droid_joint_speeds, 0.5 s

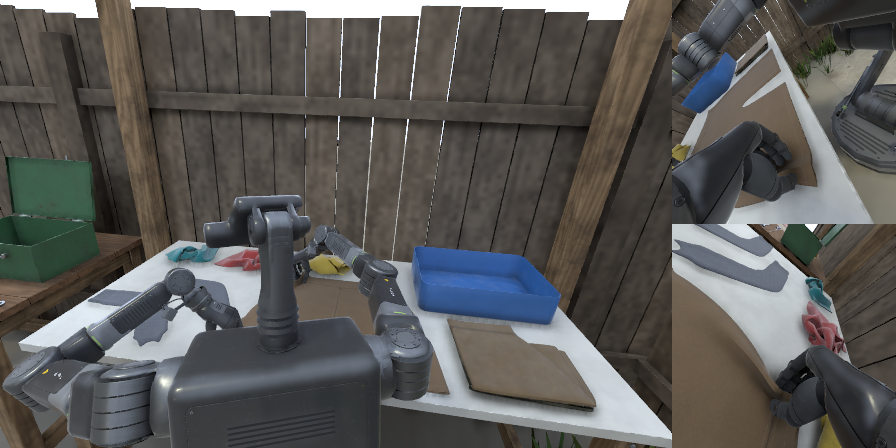R joints 98 15 -75 38 100 -66 -42, 723 -96 16, 0 0 -100, 50 87 0, 16, tips 15 25 125, 21 55 126, 4 58 126, -12 58 122, -28 58 109. L joints 69 51 -48 119 103 -84 -40, 394 139 16, 0 -1 -100, 21 98 -1, 19, tips 15 -29 125, 21 -62 126, 4 -62 126, -12 -59 122, -28 -62 109. Torso joints 145. Base. Camera -328 8 641, 91 -21 -35, -21 -98 4

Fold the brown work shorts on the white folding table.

[-0.01, 0.04, 0.00, 0.05, 0.00, 0.00, 0.01, 1.00, 0.000, 0.018, -0.001, 0.000, -0.011, -0.002, 0.000, -0.019, -0.001, 0.000, -0.018, -0.001, 0.001, -0.015, 0.000, 0.01, -0.03, -0.01, 0.01, -0.02, 0.01, 0.04, 1.00, 0.000, -0.016, 0.000, -0.001, 0.016, 0.001, 0.000, 0.017, 0.000, 0.000, 0.015, 0.000, -0.001, 0.018, 0.000, 0.000, 0.000, 0.000, 0.000]
